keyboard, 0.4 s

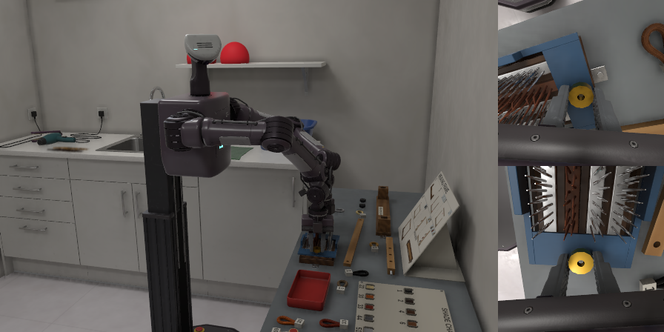R 230 711 1531, 0 100 0, 99 0 -13, 28. L 274 710 1690, 0 100 0, 60 0 80, 28. Base. Camera 768, -1 25 97, 100 2 0

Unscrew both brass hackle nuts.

R> s1 q34 z15 L> q35 z15
